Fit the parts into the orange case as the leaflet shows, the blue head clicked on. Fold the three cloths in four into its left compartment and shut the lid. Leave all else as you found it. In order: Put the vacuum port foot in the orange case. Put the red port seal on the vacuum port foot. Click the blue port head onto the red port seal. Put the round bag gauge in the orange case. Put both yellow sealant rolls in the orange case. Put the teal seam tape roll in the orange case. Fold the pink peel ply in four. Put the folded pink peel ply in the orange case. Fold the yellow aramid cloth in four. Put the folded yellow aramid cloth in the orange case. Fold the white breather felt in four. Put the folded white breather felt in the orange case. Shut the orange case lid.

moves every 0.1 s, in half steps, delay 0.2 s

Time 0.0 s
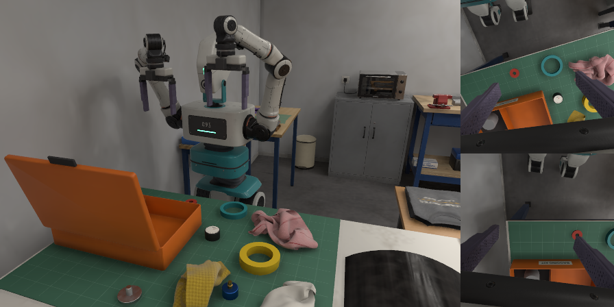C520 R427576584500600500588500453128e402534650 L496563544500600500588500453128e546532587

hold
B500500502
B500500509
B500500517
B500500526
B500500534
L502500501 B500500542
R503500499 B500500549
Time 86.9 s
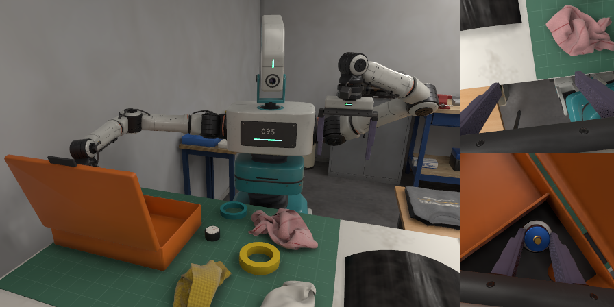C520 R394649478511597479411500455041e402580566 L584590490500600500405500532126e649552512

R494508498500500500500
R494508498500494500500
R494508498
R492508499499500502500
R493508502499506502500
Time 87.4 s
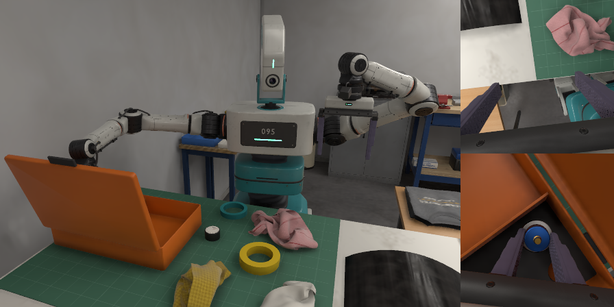C520 R394649478511597480411501455041e403580565 L584590490500600500405500532126e649552512

R493508502499508502500
R493508502499502502500
R494510504500496500500
R495510507502494501500
R496510505501498503500
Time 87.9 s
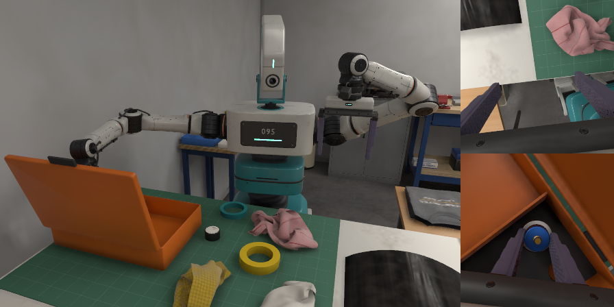C520 R394649478511597478410500456041e402581566 L584590489500600500405500532126e649552512

R498510506501504503500
R497510508502508501500
R501508504
R499506502
R500508500
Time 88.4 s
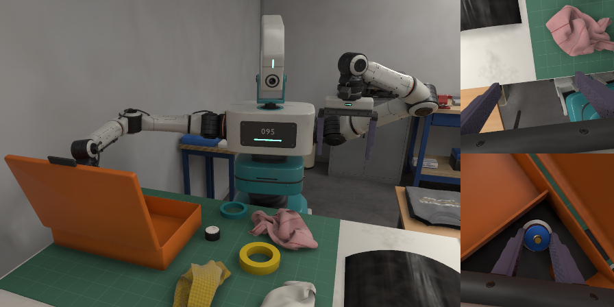C520 R394649479510597477409500458041e402581567 L584590489500600500405500532126e649552512

R500510500
R500512500500498500500
R499514502
R499516502
R499518502
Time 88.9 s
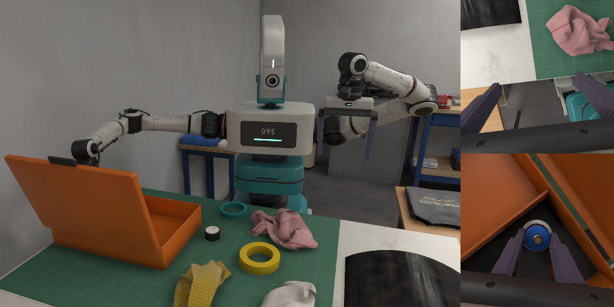C520 R394649479510597477409499458041e402581567 L584590490500600500405500532126e649552512

R499522502
R499524502503500499500
R499524502
R499522502
R499526504
R499528504
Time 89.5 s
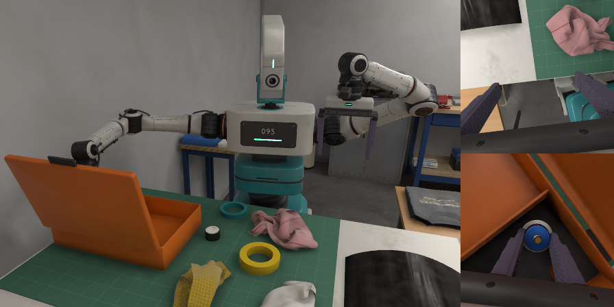C520 R394650478510597477410500457041e402581567 L584590490500600500405500532126e649552512

R497530503
R497532503504500499500
R496532505
R497504497500500500500
hold
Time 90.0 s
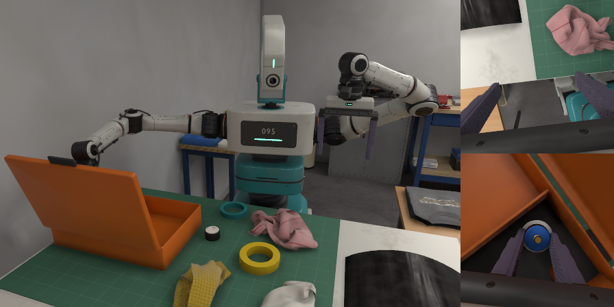C520 R394650478511597476410500457041e402582567 L584590490500600500405500532126e649552512

hold
hold
hold
hold
R497502497
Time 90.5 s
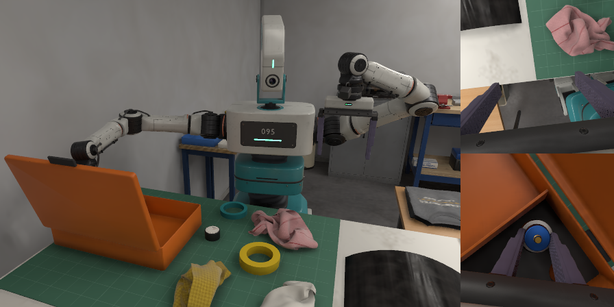C520 R394650478511597476410500457041e402582567 L584590489500600500405500532126e649552512

R497500497
R499496497
R499494497
hold
hold
hold
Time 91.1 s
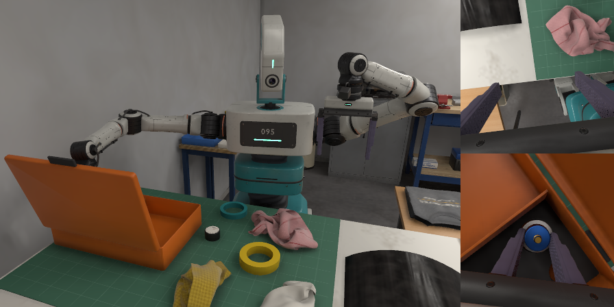C520 R394650478511597477410500457041e402582567 L584590489500600500405500532126e649552512

hold
R498494499
R498492499
hold
hold
hold
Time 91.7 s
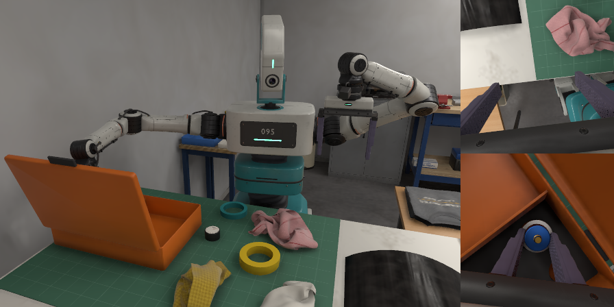C520 R394649478511597477410500457041e402581567 L584590489500600500405500532126e649552512

hold
R499502497
hold
R498504499
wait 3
R499502497500500500510
R499502497500500500509
hold
R498502499
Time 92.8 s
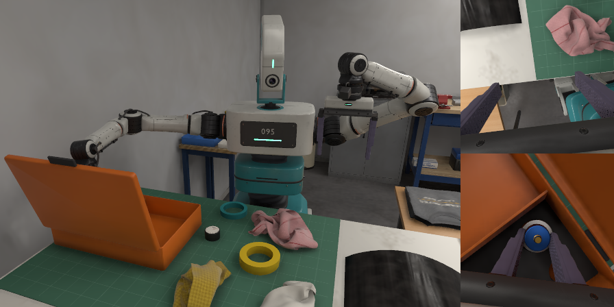C520 R394649478511597477410500457041e402582567 L584590489500600500405500532126e649552512

hold
hold
hold
hold
hold
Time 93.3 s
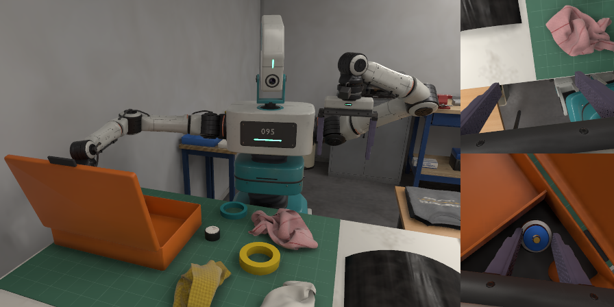C520 R394650478511597477410500457050e402582567 L584590489500600500405500532126e649552512

hold
R502486501
R502470501
R501456504
R501448509
R502446518
R500448523
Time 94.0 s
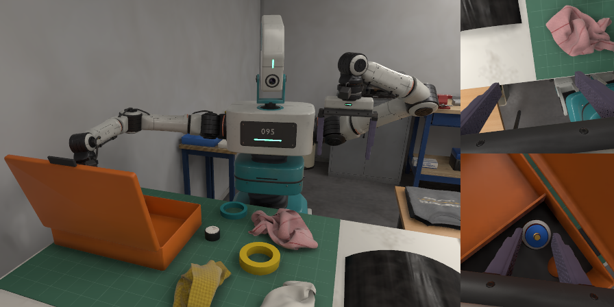C520 R394642479511597476410500457050e402581568 L584590489500600500405500532126e649552512

R500460523
R500474519500502500500
R499488510
hold
hold
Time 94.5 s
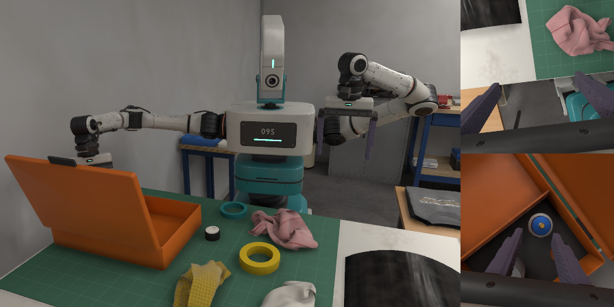C520 R394631484510596476409499458050e402580573 L584590489500600500405500532126e649552512

hold
R515496501502506501500
R529490502502514501504
R543484505502524501500
R551484505503530499506
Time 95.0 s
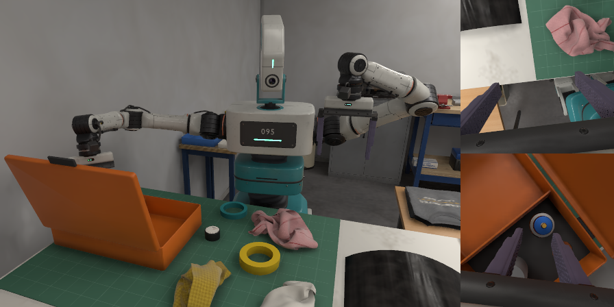C520 R396631484509597476408500461050e402580573 L584590489500600500405500532126e649552512

R555484507504530499500
R556484505504530499500e503484499
R556486503504532499500
R556488505503532499505
R556490505503530499500
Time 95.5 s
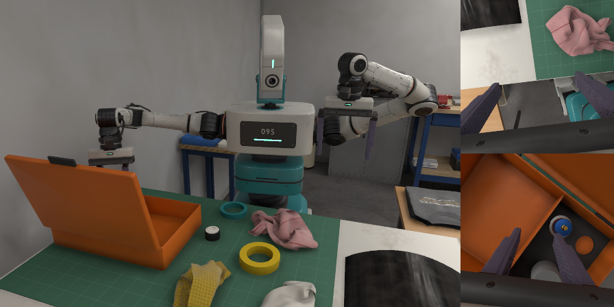C520 R410626486503597477401500488056e402578574 L584590489500600500405500532126e649552512

R556490505504530499500
R554490504505532498500
R554492502503532497504
R554496502503532499500
R554498504504532499500
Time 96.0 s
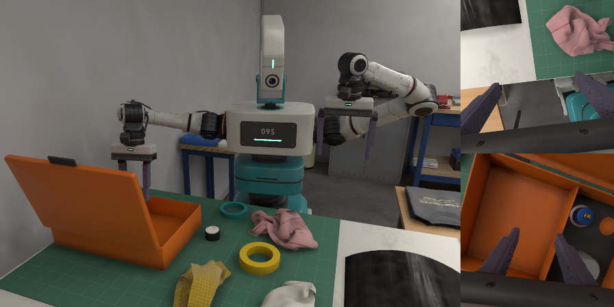C520 R425623487497598481402500519065e403574570 L584590489500600500405500532126e649552512

R554498502504530499500
R553498500503530499500e516472467
R553500500501532498500e517470470
R553502500501532498503
R553504500501530498500
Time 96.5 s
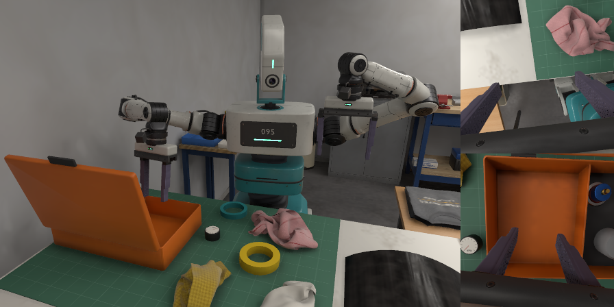C520 R440623487492599485412500547065e406568561 L584590489500600500405500532126e649552512

R553506500501530498500
R553506500501532498500
R553506500501532498500
R553506500501532498500
R551508499501532498500
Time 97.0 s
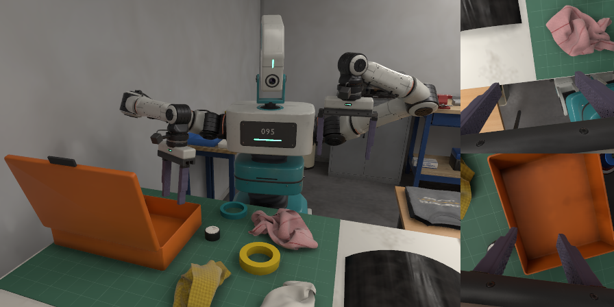C520 R455624487488599489430500571068e412561551 L584590489500600500405500532126e649552512

R552510497501530498500
R552512497501530498500e537478462
R551514499501532498500
R552514497501532498500
R552516497501532498500
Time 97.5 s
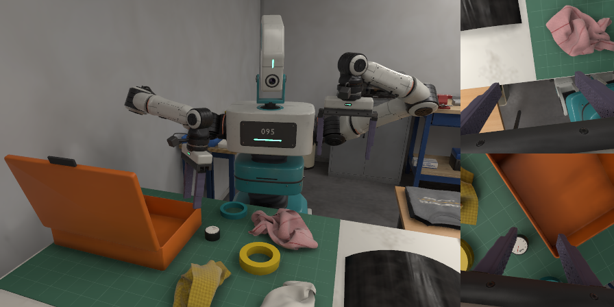C520 R469627486486599493454500589068e420556541 L584590489500600500405500532126e649552512

R550516496501530498503
R539512497501524498500
R526510499500516500500
R513506498
hold
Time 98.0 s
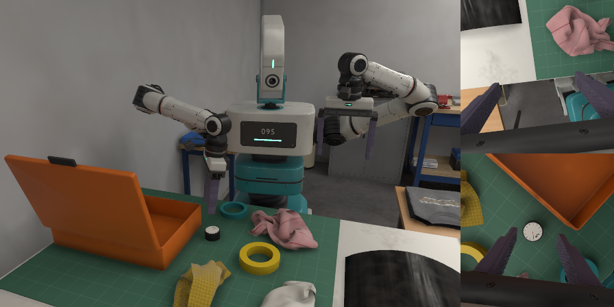C520 R482631486486599497480500598070e430553531 L584590489500600500405500532126e649552512

R500500500501500498500
hold
hold
hold
R499512497
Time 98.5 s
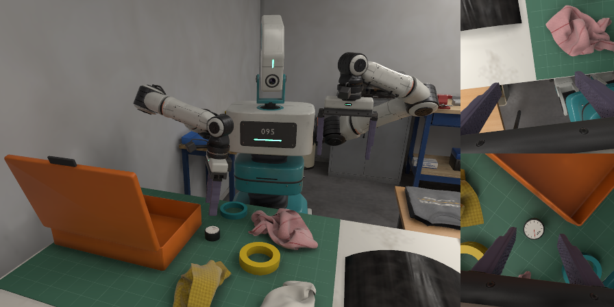C520 R483631485486599498481499598071e432553530 L584590489500600500405500532126e649552512

R499524496500500500497
R502538494
R502546494
R501550496
R501550498497502501495
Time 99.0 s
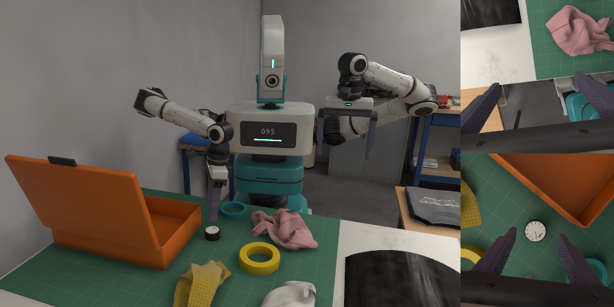C520 R483638485486599498482499598069e432555528 L584590489500600500405500532126e649552512

R501550498
R500548500
R500538500e503510492
R500524500
R500510500
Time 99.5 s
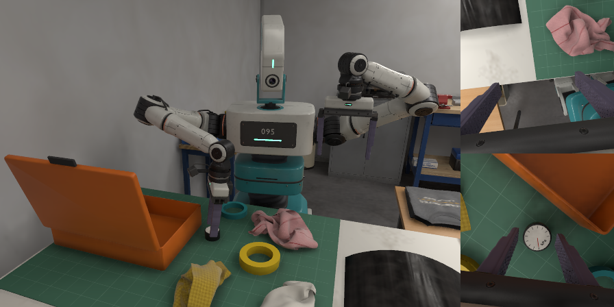C520 R483651484486599498482500598063e432561524 L584590489500600500405500532126e649552512

R500504500
hold
hold
R500500500500500500460
R500500500500500500460
R500500500500500500460
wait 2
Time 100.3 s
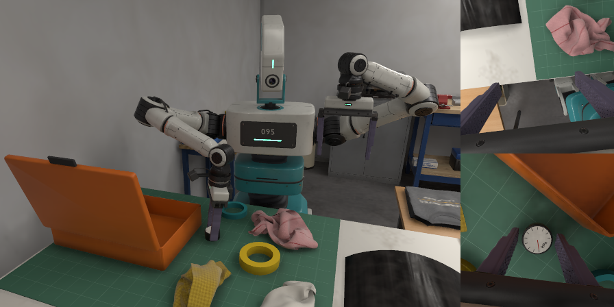C520 R483654484486599497482500598063e433561523 L584590489500600500405500532126e649552512

R500498500500500500460
R500498500500500500490
R501500498500500500490
R500500500500500500490
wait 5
R500476500
R500452500
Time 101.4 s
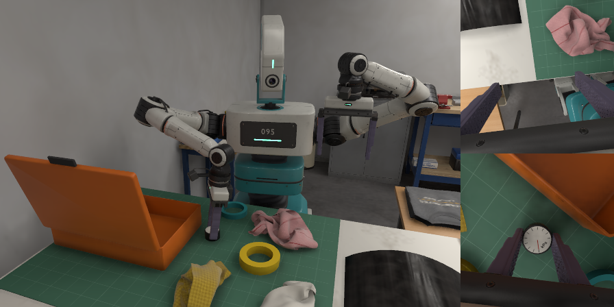C520 R483653484486599497482500598048e433561523 L584590489500600500405500532126e649552512

R498430499
R494416500
R474410501
R454414503
R442438503
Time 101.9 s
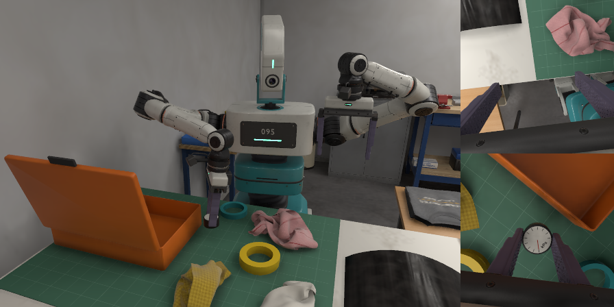C520 R483639484486599497482500598048e432556527 L584590489500600500405500532126e649552512

R435468505
R428488506e462506542
R421496506e461510546
R416496509
R411498511
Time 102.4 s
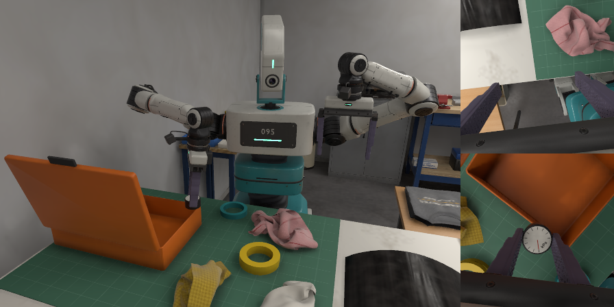C520 R467625485486599497482500598048e422554539 L584590489500600500405500532126e649552512

R405498511
R402500512
R400500512
R399498509e475524546
R400498507e481520542
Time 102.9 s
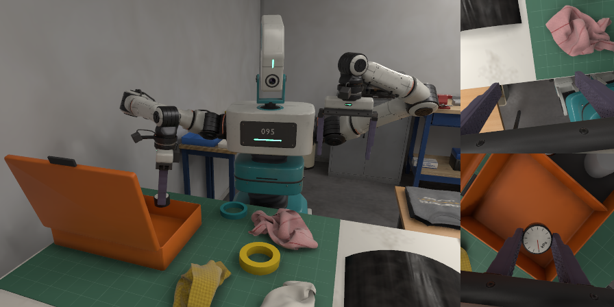C520 R441625488486599497482500598048e411561554 L584590489500600500405500532126e649552512

R402500506e484522535
R406500503e487520525
R409502500e491514518
R412510497e494514511
R412516492e496512505
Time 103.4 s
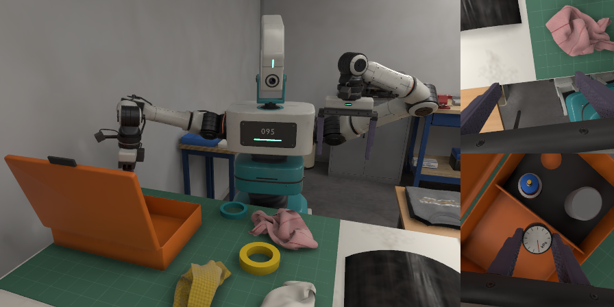C520 R414624490487599497482500598048e405568564 L584590489500600500405500532126e649552512

R413524488
R415528487
R434524489
R457516491
R479506495
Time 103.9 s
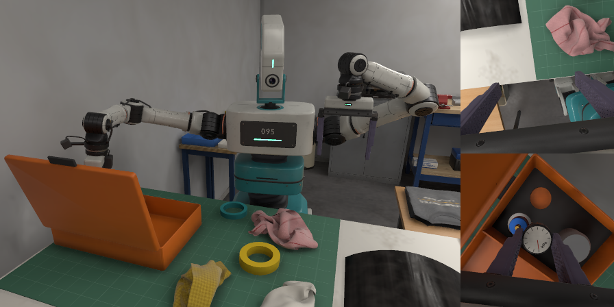C520 R390630488487599498482500598048e404571564 L584590489500600500405500532126e649552512

R492500497
hold
hold
R491506497
R480512495
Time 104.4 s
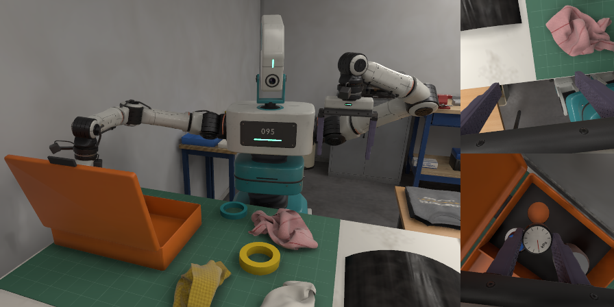C520 R383632487486599497482500598048e404572563 L584590489500600500405500532126e649552512

R470520494
R466526494
R472530494
R482532496
R489536496
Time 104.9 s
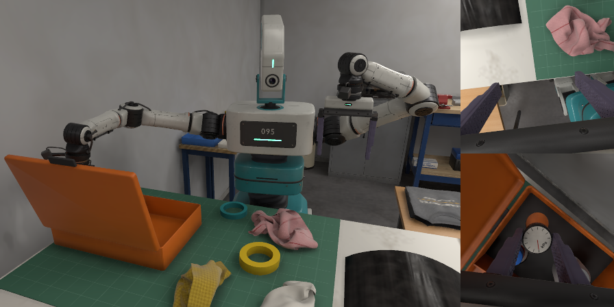C520 R377637486486599498482500598048e405573561 L584590489500600500405500532126e649552512

R490540499
R496534501
R498524499
R500510500
R500502500
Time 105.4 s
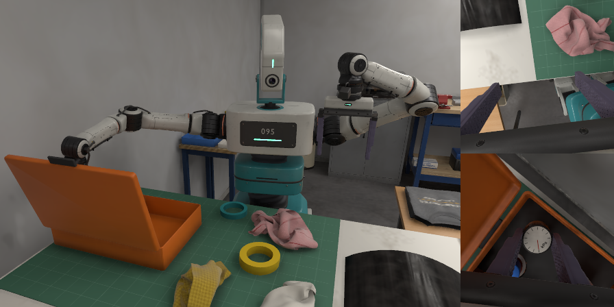C520 R374647485486599498482500598048e405576559 L584590489500600500405500532126e649552512

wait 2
R500502500
R500504500
R500506500
R500506500
R499508502
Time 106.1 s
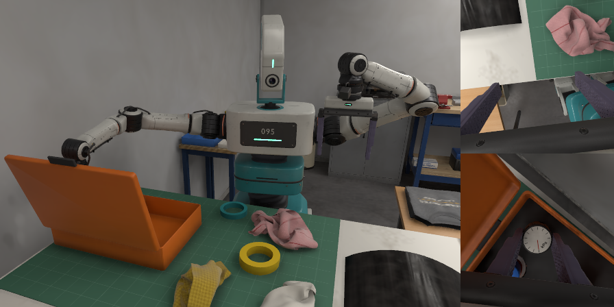C520 R374648485486599497482500598048e404577559 L584590489500600500405500532126e649552512

R499508502498500499500
R500506500
R500506500
R500508500
R500508500
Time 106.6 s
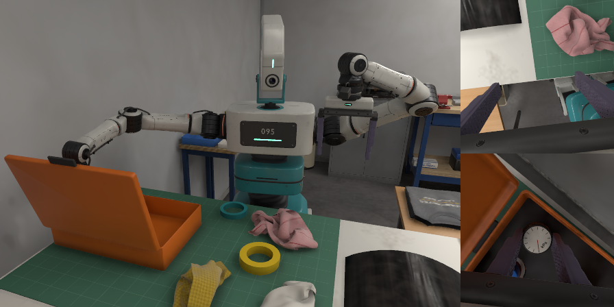C520 R374650486486599497482501598048e404578560 L584590489500600500405500532126e649552512

R500506500
R500506500
R500506500
R500508500e501494496
R500500500e500498500
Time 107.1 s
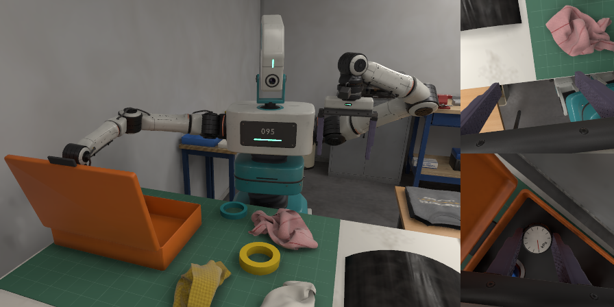C520 R374652486486599497482501598048e404578560 L584590489500600500405500532126e649552512

Re497508501
hold
hold
hold
hold
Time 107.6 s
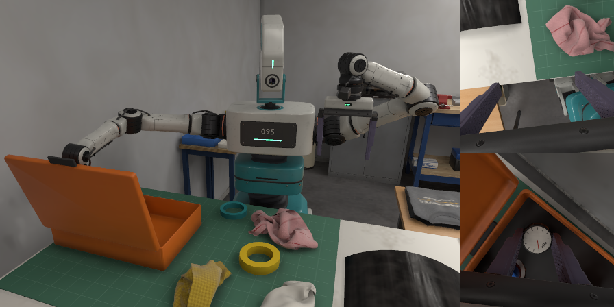C520 R374652485486599497482501598048e404579560 L584590489500600500405500532126e649552512

R500500500500500500510
R500502500500500500508
hold
hold
hold
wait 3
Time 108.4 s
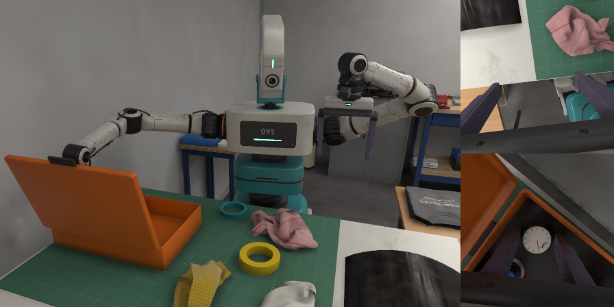C520 R374652486486599497482501598056e404579560 L584590489500600500405500532126e649552512

R500482500
R503464499500500500503
R504450499
R506442500500500500516
R512438502
R518440509502500501523
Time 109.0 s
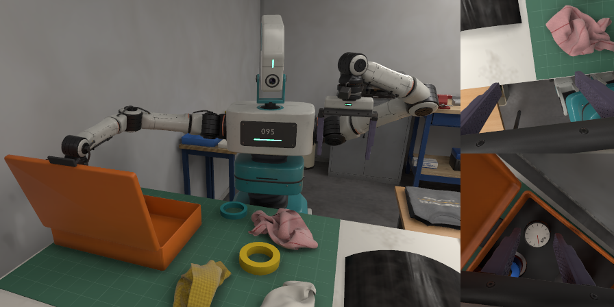C520 R375644485486599497482501598056e404577560 L584590489500600500405500532126e649552512

R526444516
R534448518501500498505
R530458517
R523472514
R513488507
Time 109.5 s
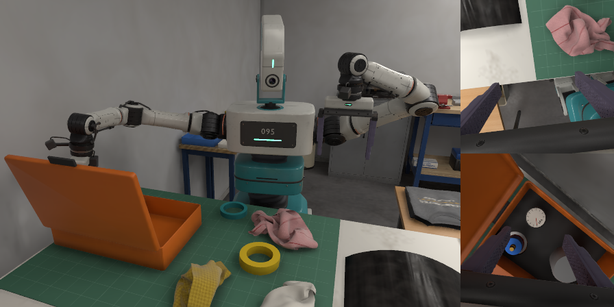C520 R381628489486599496482501598089e404573564 L584590489500600500405500532126e649552512

R504498501
hold
hold
R521498501500492500503e501492504
R546494501500484500507
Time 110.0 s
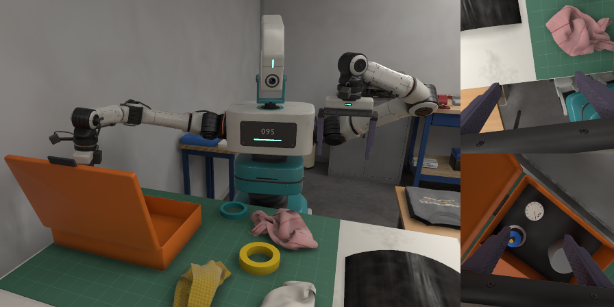C520 R383626490487599497482501598089e404573565 L584590489500600500405500532126e649552512

R570492501503476499500
R583492499503470497511
R590494498501468496500
R592494496501468496504
R591496496503468497500
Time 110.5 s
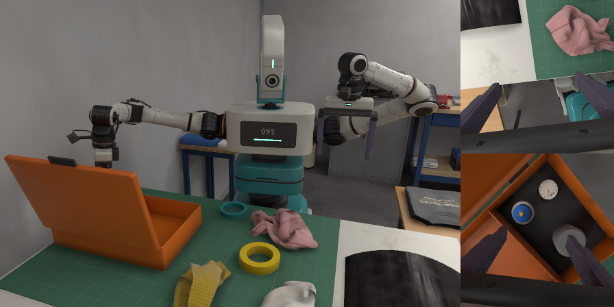C520 R400624490488599495463500593100e404571567 L584590489500600500405500532126e649552512

R591496494503468497505e509482482
R591498489501468496500e510480478
R589498487501468496504e513480470
R589498487503468497500
R588500484503468497504
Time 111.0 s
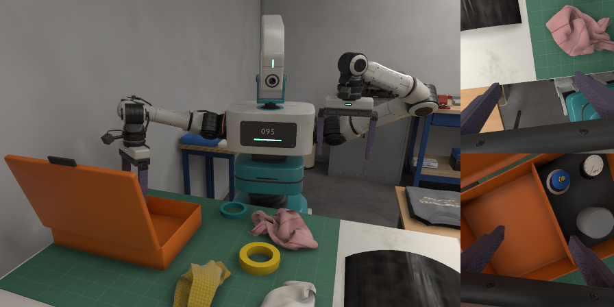C520 R425623488491599494436499577114e406568563 L584590489500600500405500532126e649552512

R587500482501468496500
R586500479501468496503
R585500475501470496500
R585500470501470496500e536478447
R585502470503470499500
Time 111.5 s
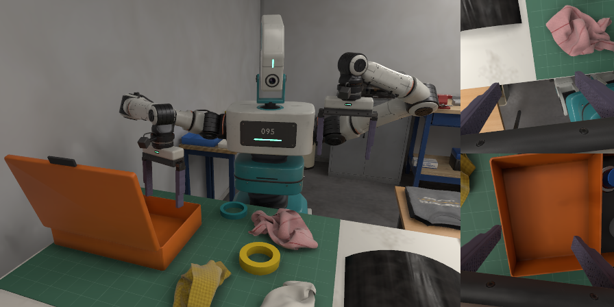C520 R449623483495600494416499554120e411563551 L584590489500600500405500532126e649552512

R585504470503472499500
R585508469501474498500
R583512468503472499503
R583512468503472499500
R586514467501472498505
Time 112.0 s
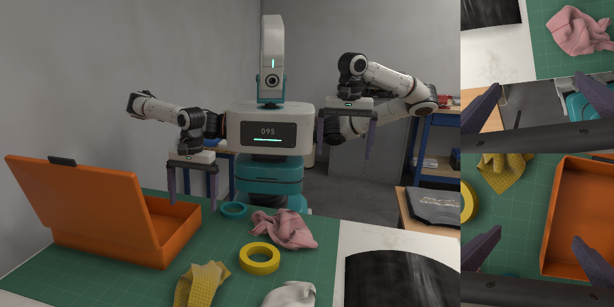C520 R473624474497600496404499529120e423559535 L584590489500600500405500532126e649552512

R587516465501472498500e563500448
R585518464503472499500
R585518462503472499500
R585520462501472498500
R586522460501472498500
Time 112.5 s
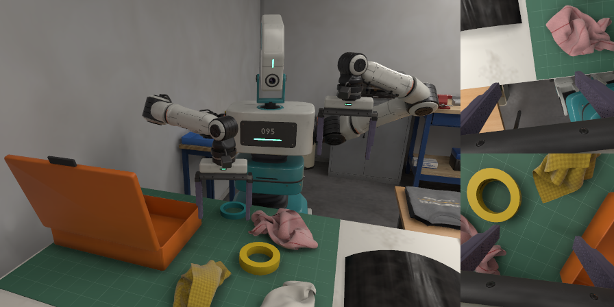C520 R496629465499600499400499502125e440559519 L584590489500600500405500532126e649552512

R582522461501474498500
R566518468500478500500
R544512477500486500500
R521504488498494499500
hold
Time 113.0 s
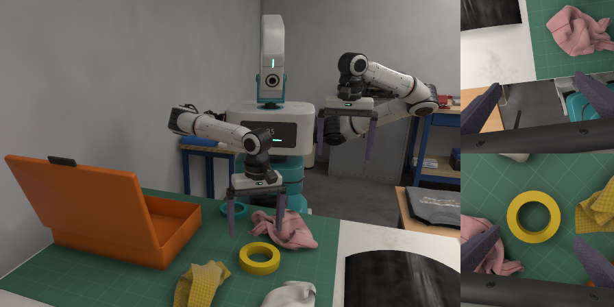C520 R517634455499600501402499478125e462565507 L584590489500600500405500532126e649552512

hold
hold
hold
hold
R501512496
R502526494
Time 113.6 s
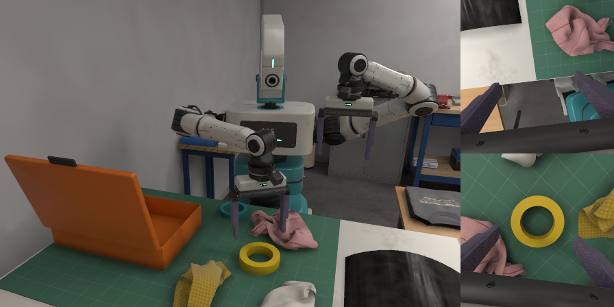C520 R519634454500600500403500477125e465566506 L584590489500600500405500532126e649552512

R502538494
R502544494501498498500
R501550496
R499550497
R501550498
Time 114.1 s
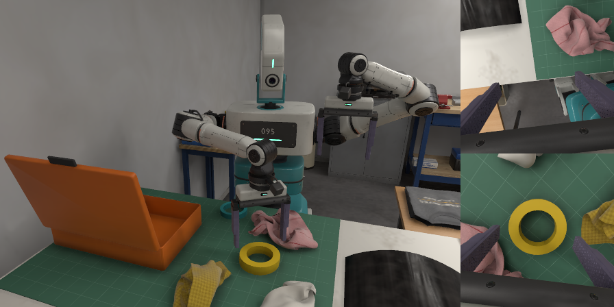C520 R519642453500600500403500476125e466570505 L584590489500600500405500532126e649552512

R500546500
R500538500
R500526500
R500512500
hold
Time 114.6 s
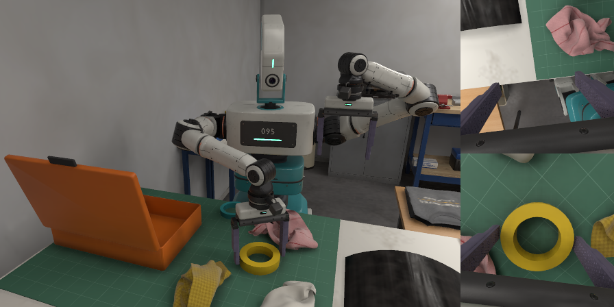C520 R519655453500600500403500476125e465577504 L584590489500600500405500532126e649552512

R500500500
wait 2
R500500500500500500460
R500500500500500500460
R500500500500500500460
hold
R500500500500500500490
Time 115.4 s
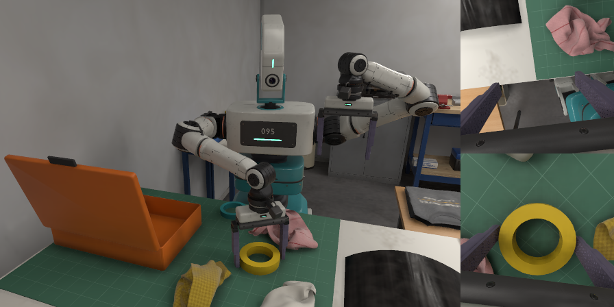C520 R519656453500600500403500476125e465577504 L584590489500600500405500532126e649552512

R500500500500500500490
R500500500500500500490
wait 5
R500494500
R500486500
R500476500
R500472500
R499470502
